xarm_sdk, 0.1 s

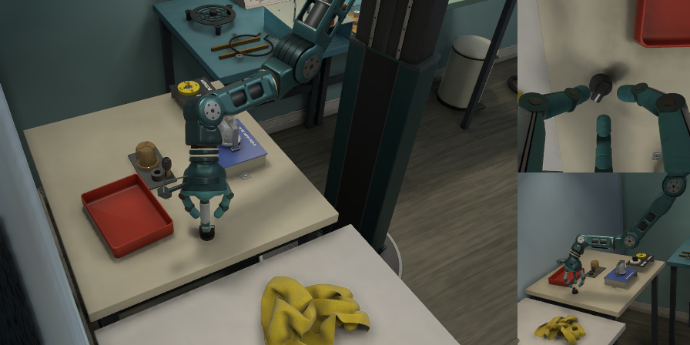R 598 28 54, 0 0 -100, -67 -74 0, 37, tips 0 -27 152, 23 13 152, -23 13 152. Base. Camera 1097 646 896, -54 -51 -67, -71 71 4
arm.set_servo_cartesian([597.7, 28.2, 53.7, -180.0, 0.1, -42.1])
arm.set_gripper_position(212)
arm.move_thumb(0.0, -26.6, 152.2)
arm.move_index(23.1, 13.3, 152.3)
arm.move_middle(-23.4, 13.5, 152.3)
base.move(0.0, 0.0, 0.0)

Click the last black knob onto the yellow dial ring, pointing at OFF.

arm.set_servo_cartesian([597.5, 28.2, 39.0, -179.9, 0.1, -42.1])
arm.set_gripper_position(211)
arm.move_index(22.4, 13.0, 152.3)
arm.move_middle(-23.7, 13.1, 152.3)
